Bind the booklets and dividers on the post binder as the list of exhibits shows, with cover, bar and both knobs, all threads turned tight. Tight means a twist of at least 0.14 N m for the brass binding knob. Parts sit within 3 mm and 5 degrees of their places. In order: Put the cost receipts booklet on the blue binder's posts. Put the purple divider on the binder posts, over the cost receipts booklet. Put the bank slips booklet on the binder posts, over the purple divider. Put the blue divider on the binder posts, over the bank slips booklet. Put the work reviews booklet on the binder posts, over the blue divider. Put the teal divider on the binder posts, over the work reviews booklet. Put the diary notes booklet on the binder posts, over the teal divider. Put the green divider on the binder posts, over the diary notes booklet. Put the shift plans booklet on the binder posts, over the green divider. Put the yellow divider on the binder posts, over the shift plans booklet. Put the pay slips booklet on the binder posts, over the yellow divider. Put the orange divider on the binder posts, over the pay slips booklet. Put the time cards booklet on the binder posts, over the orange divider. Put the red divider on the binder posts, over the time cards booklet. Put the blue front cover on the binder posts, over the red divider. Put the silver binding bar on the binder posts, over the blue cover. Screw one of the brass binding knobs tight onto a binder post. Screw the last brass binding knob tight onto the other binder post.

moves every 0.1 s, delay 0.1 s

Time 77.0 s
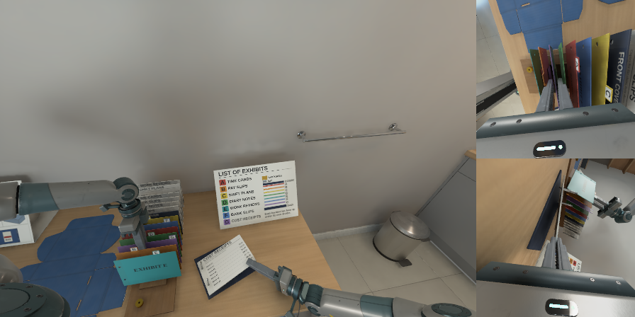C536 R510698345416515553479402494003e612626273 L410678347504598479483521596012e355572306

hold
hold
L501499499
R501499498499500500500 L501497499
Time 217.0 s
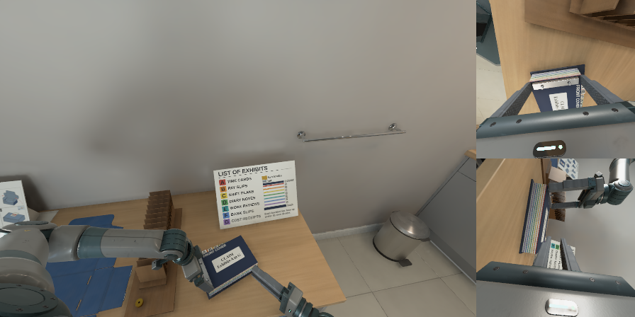C536 R514686332424505565496400503024e622627258 L467697334521597512450500587128e372607311

L494466497500494501460
L487463494498489501460
L478474490497484502460
L470490487496480502540
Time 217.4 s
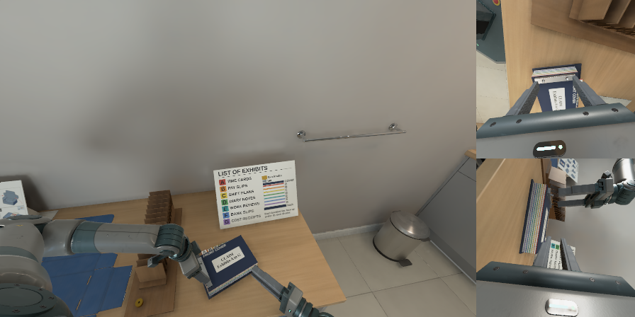C536 R514686332424505565496400503024e623627258 L464687334520597513443500582074e368601311

L466503485496479502500
L464507485496478502476
L464508484495478502500
L464508484495477502500
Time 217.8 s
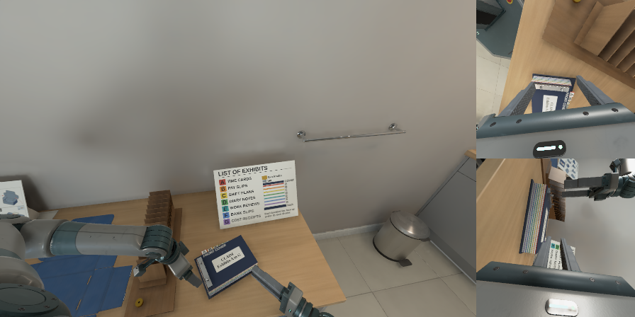C536 R514686332424505565496400503024e623627258 L451688328514598512422503563062e362596306

L465508484495478502500
L464508484496478503500
L464508484496478503500
L464508484496478503500
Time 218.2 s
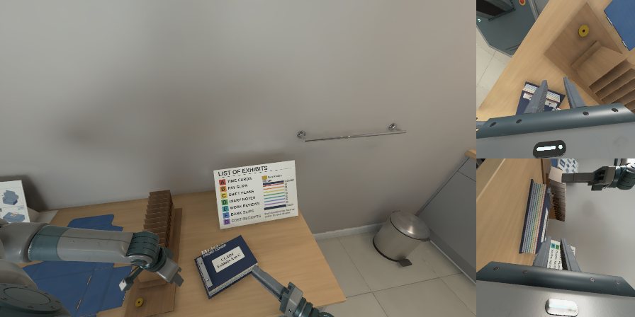C536 R514686332424505565496400503024e623627258 L440690324509599510410504543042e357590301

L464508484495477502500
L465508483495477502500
L465508483495478502500
L465508483496478502500
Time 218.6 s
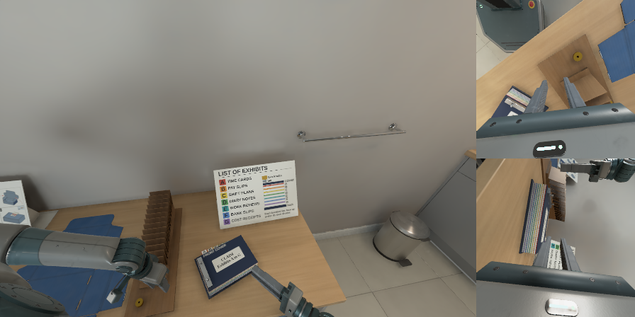C536 R514686332424505565496400503024e623627259 L428694319504600506401503516042e353583298

L466507484496479502500
L468507485496480502500
L474505488496484502500
L482504491497488502500
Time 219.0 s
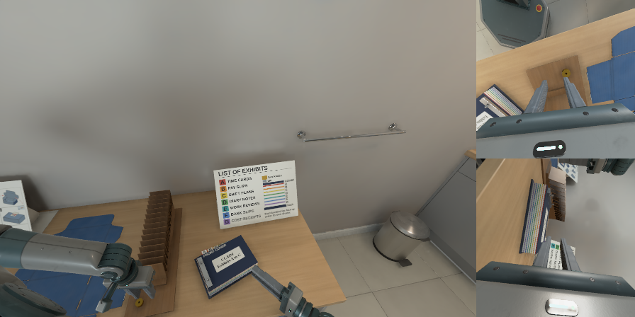C536 R514686332424505565496400503024e623627259 L416696314501600502400501492042e350576296

L489501494499493501500
hold
hold
hold
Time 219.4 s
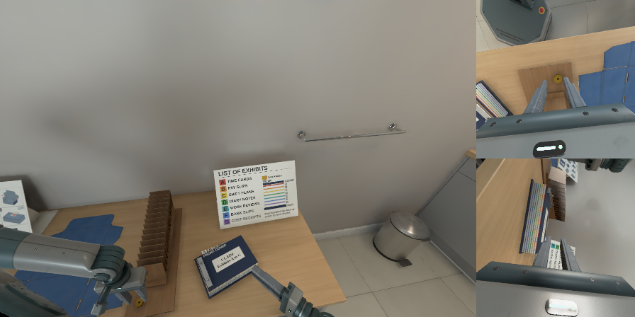C536 R514686332424505565496400503024e623627259 L412697312500600500401500483042e350575296

hold
L499507499
L498515500
L496522500
L496523500500500500500
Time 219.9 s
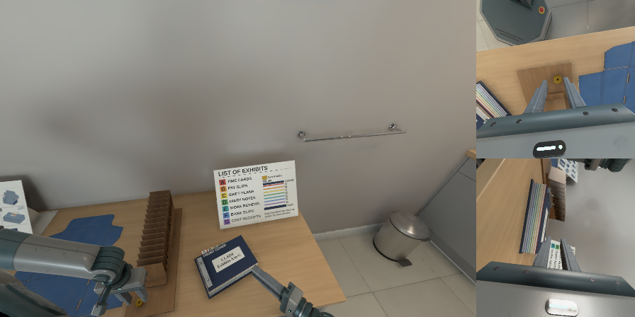C536 R514686332424505565496400503024e623627259 L412700312500600500401500483042e350578295

L497522500
L500519499
L500512499
hold
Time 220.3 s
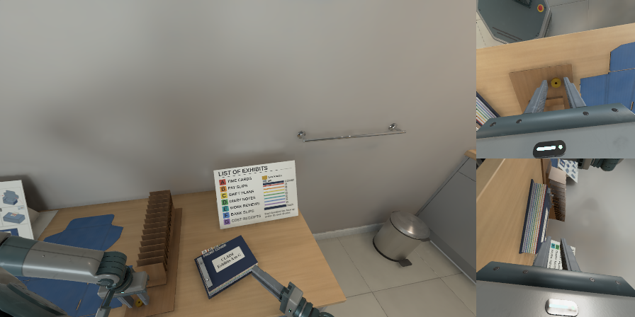C536 R514686332424505565496400503024e623627258 L411708312500600500401500483042e352583295

hold
L500499499500500500475
hold
hold
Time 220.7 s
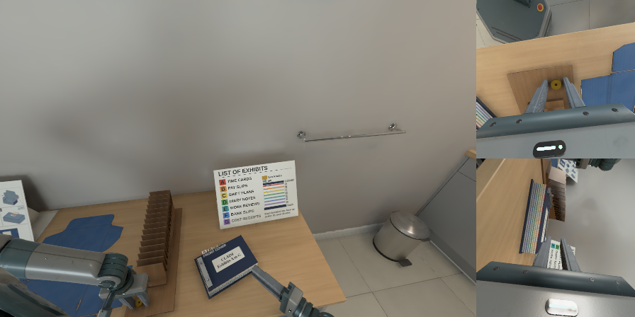C536 R514686332424505565496400503024e623627259 L411709312500600500401500483023e352583295

hold
L501497499
L501488499500499500500
L502476500500498500500
L505460501500494500500
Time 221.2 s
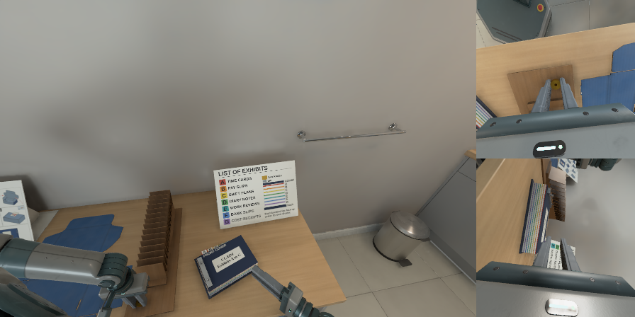C536 R514686332424505565496400503024e623627258 L411707312500600500402500483023e351581295

L512452502500490500500
L521458505500485500500
L529472507500481500500
L534484509500478500500
